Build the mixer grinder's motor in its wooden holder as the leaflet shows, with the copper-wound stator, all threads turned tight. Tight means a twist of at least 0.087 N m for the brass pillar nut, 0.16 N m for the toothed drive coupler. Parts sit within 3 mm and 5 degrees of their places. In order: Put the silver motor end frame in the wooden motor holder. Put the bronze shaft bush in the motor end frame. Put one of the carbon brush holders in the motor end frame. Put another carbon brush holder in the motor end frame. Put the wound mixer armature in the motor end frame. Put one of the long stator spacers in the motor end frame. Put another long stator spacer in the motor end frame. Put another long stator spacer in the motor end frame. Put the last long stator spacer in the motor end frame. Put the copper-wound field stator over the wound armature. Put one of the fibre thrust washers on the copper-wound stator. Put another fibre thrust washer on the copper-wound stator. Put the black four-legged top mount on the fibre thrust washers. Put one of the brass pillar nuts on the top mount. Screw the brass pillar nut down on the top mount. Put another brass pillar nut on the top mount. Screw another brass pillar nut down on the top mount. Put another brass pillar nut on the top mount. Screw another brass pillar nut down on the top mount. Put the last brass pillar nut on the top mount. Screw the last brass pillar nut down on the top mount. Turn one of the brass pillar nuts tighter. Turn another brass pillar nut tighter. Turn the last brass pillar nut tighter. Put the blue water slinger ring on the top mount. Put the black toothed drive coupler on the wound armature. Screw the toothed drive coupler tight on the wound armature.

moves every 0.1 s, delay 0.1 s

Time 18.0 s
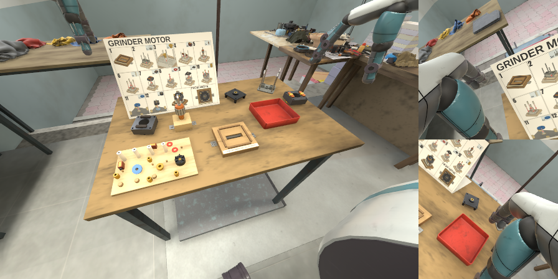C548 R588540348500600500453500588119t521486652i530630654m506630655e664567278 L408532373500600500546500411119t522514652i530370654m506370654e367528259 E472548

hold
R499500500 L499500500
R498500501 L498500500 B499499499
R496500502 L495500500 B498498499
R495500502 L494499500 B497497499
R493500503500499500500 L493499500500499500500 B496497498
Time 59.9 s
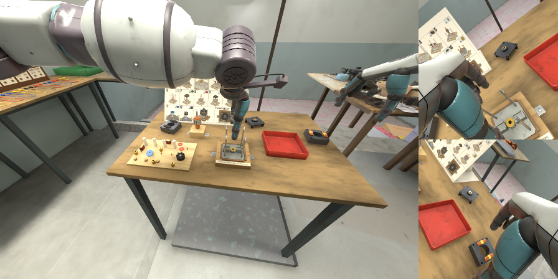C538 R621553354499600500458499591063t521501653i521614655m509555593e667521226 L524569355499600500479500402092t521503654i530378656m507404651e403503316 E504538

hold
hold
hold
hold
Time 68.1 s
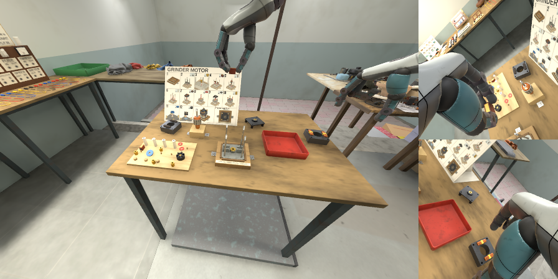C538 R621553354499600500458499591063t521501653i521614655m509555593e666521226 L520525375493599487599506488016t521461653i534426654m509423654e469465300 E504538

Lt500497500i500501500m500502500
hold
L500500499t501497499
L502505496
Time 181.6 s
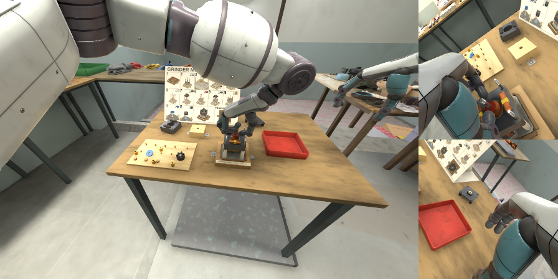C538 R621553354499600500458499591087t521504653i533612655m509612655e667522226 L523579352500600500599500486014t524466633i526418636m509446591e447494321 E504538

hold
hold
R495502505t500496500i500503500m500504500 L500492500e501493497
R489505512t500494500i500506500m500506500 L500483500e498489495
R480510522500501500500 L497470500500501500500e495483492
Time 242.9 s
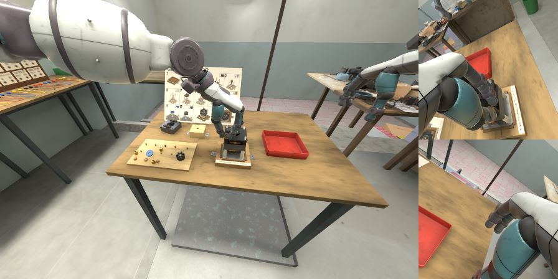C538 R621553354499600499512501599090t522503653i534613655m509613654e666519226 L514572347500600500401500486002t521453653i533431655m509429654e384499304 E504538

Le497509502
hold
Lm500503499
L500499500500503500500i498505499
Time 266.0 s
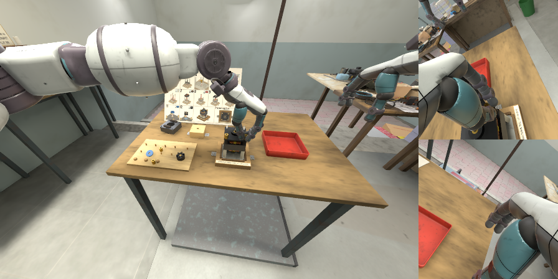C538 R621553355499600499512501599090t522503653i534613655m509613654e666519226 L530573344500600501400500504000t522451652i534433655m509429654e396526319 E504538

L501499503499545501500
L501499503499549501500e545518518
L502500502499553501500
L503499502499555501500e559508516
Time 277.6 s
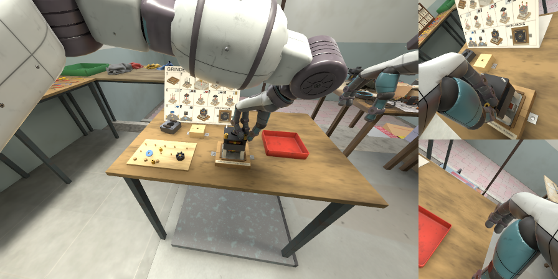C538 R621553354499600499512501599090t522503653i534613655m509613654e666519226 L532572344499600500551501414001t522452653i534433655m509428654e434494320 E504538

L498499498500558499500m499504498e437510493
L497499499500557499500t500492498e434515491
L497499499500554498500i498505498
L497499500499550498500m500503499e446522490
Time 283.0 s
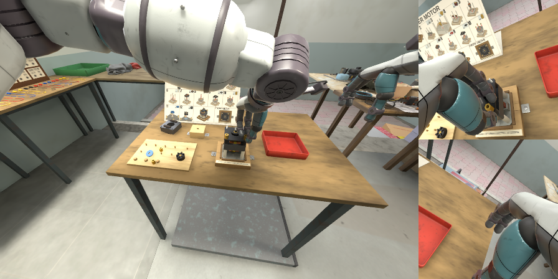C538 R621553355499600499512501599090t522503653i534613655m509613654e666519227 L532572344501600500541499409015t521460653i534424654m509426654e429493319 E504538

L501501502500443502500m500505500e556499504
L501501501500459503500t500496500i500505500
L502500500500481503500t500497500i500505500m499500500
Lt500497500i500505500
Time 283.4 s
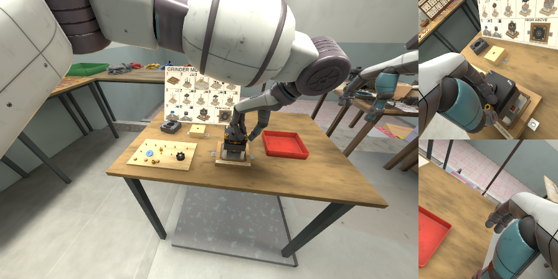C538 R621553354499600499512501599090t522503653i534613655m509613654e666519226 L532572344500600500584500446007t522456653i534429655m509428655e445493320 E504538

L500499499t500497500i500505500
Lt500497501i500505500
L500500500500501500500t500497501i499500500
L500500499500517500500t500499499i499502499m500501499
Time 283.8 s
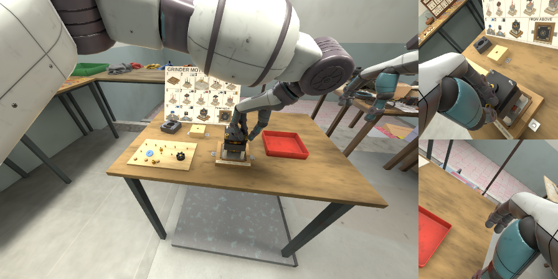C538 R621553354499600499512501599090t522503653i534613655m509613654e666519226 L532572344499600500584501446003t522453654i534432655m509428655e445493320 E504538

L499500499500539500500t500496498i499503499m500503499e468498498
L498500498500553499500t501494497i499506498m500504498e452499496
L497499498500557499500t501493497m500504498e441502494
L497499498500558499500t501492498i499505498m500504499
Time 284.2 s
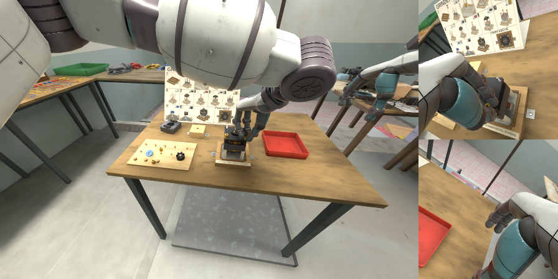C538 R621553354499600499512501599090t522503653i534613655m509613654e666519226 L532573344499600500532500405000t522452652i534433655m509429654e429493319 E504538

L497499499500558499500t500493498m500504499e432518492
L497499500500554498500
L497499500500549498500e447520490
L497499501499545498500e457514489
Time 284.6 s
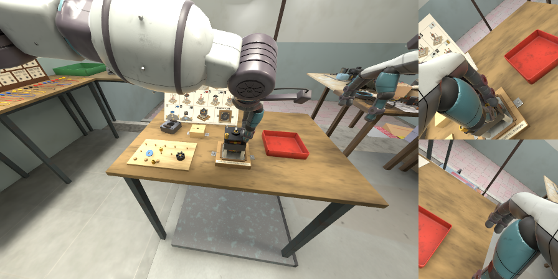C538 R621553354499600499512501599090t522503653i534613655m509613654e666519226 L531572343498600501456500410000t522452653i534433655m509430654e405500316 E504538

L498499501499540498500
L498499501499537498500e475521496
L498499502499536499500
L498499502499535499500e488524502
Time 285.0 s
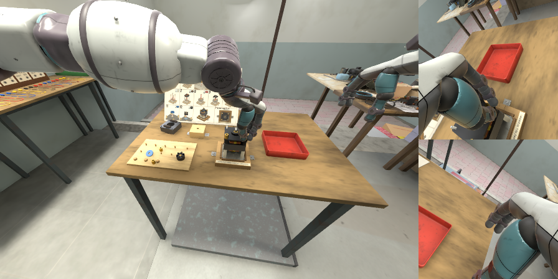C538 R621553354499600499512501599090t522503653i534613655m509613654e666519226 L531572344498600501415499448000t522451653i534433655m509430654e395507314 E504538

L499499502499534499500e494518503
L499499502499534499500
L499499502499535499500
L499499503499537499500e512533513
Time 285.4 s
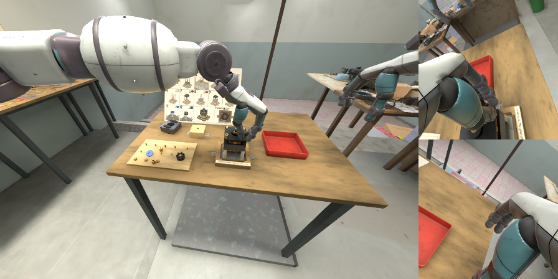C538 R621553355499600499512501599090t522503653i534613655m509613654e666519227 L530573344499600501400499495000t522451653i534433655m509430654e394518317 E504538

L500499503499539500500
L501499502499543501500e531527517
L501499502499548501500
L502500502499552501500e550517518
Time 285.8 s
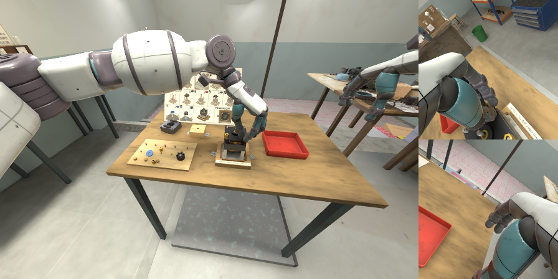C538 R621553354500600499512501599090t522503653i534613655m509613654e666519226 L530572345500600501416499555000t522451652i534433655m509430654e406530323 E504538

L502500502499555501500
L503499502499557501500e563503514
L503499501500557502500
L503499500500547502500e552495506
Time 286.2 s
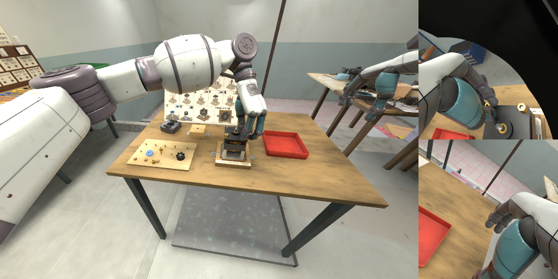C538 R621553354500600499512501599090t522503653i534613655m509613654e666519226 L531572346501600501482500598000t522451652i534433655m509430654e430533329 E504538

L502499500500525502500t500500499i499500499m500500499
L501499500500508502500t500506500i500493500m500496500
Lt499508501i500490501m500494501
Lt499509501i500492500m501494501
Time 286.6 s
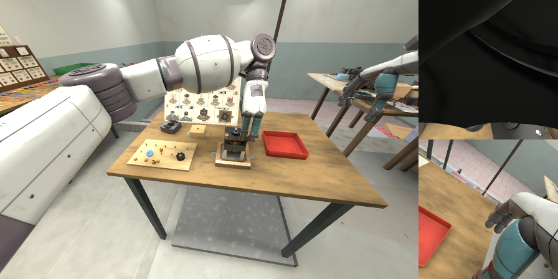C538 R621553355500600499512501599090t522503653i534613655m509613654e666519227 L532573346500600500504500600008t522456652i534428655m509427654e437532330 E504538

Lt500505501
Lt500502500m500499500
Li499500500
Li500501500
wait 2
L499500500500477500500
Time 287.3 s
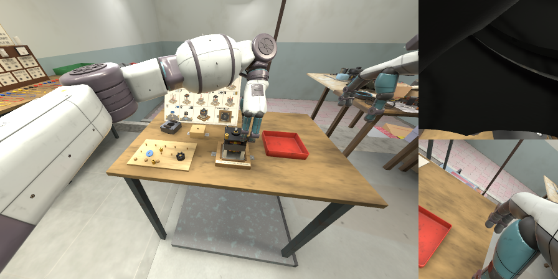C538 R621553355499600499512501599090t522503653i534613655m509613654e666519226 L531572346499600500504500600016t521460653i534424654m509424655e437532330 E504538

L498500499501453500500e453501495
L496500500500443499500e440498491
L496499499500443498500e438494487
L498499499500444498500e441490484
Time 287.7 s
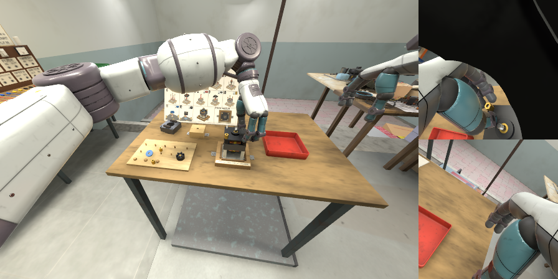C538 R621553354499600499512501599090t522503653i534613655m509613654e666519226 L531572346498600501444498583015t520459653i534424654m509424655e417531326 E504538

L499499499500446498500
L499499498500452497500e455479481
L499499498501457497500
L500499498501460498500
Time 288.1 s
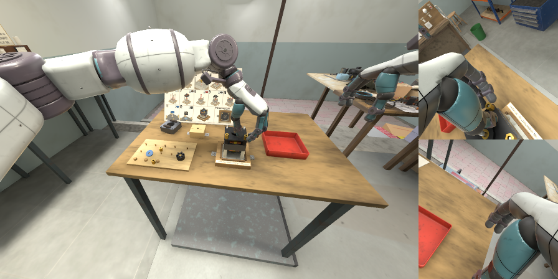C538 R621554355499600499512501599090t522503653i534613655m509613654e666519226 L531573345498600500403498524016t521460653i534424654m509424655e399522319 E504538

L500500498500463498500e481467484
L501499499501465498500
L501499499501466499500
L501499498501466499500e501474492
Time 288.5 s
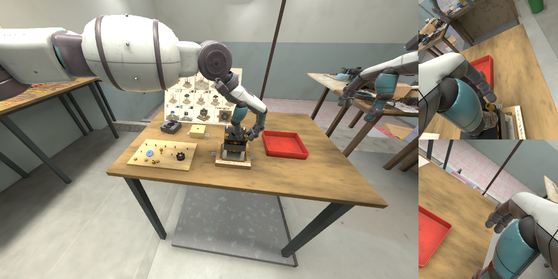C538 R621553355499600499512501599090t522503653i534613655m509613654e666519226 L531573345499600500404499471016t521460653i534424654m509424655e394507314 E504538

L500500498501466499500e505495500
L500500499501465500500e508513508
L501501500501463500500e516526515
L502500500501458500500e526520517
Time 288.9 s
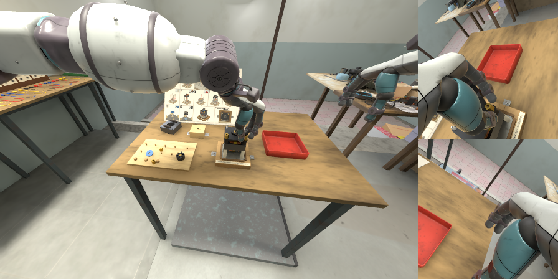C538 R621553355499600499512501599090t522503653i534613655m509613654e666519227 L531572344500600499431499428016t521460653i534424654m509424655e398511316 E504538

L502500500501452501500
L503499499501448501500
L504500499501445502500e562478512
L503501500501443502500e566473508
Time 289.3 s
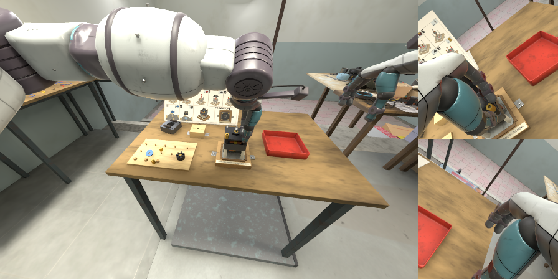C538 R621553354500600499512501599090t522503653i534613655m509613654e666519227 L531572344501600499494499400016t521460653i534424654m509424655e416508322 E504538

L503500501501442502500e567462500
L501500501500442503500e565468497
L500500501500445502500e559474494
L500500501500464502500e537484495
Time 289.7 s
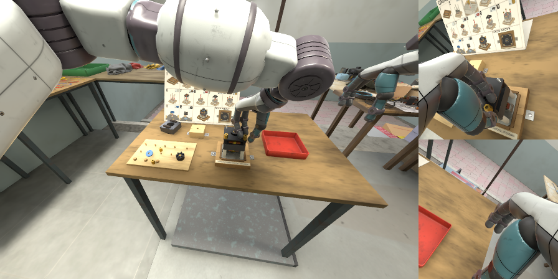C538 R621553355499600499512501599090t522503653i534613655m509613654e666519227 L532573344501600500570499429015t521460653i534424654m509424654e441496322 E504538

L500499501500486502500
hold
L500499500500500500500
hold
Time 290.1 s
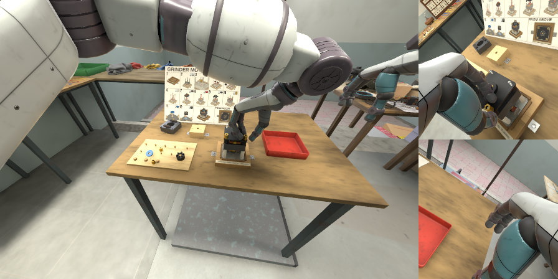C538 R621553354499600499512501599090t522503653i534613655m509613654e666519226 L532572345499600500584501446016t521460653i534424654m509424655e445494321 E504538

Li500501500m500501500
L500500500t500496500i500504500m500505500
L499500500500499500500
L499500499t500496500i500504500m500505500
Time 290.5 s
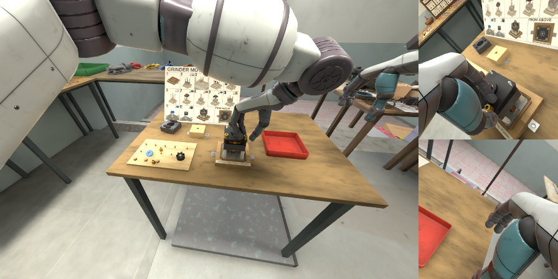C538 R621553354499600499512501599090t522503653i534613655m509613654e666519226 L532572345500600500584501446012t521459653i534426654m509426655e445494321 E504538

L500500499t500496500i500505500m500501500
Lt500496500
Lt500496500i500505500
Lt500496500i500505500
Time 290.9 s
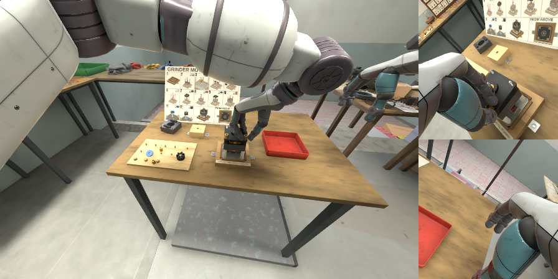C538 R621553354499600499512501599090t522503653i534613655m509613654e666519226 L532572344500600500585501447004t521454653i534431655m509428655e445494321 E504538

Lt500498499i499501499m500503499
Lt501495498i499502498m500504498
L500500500t501492497i498503498m500506498
Lm500504498
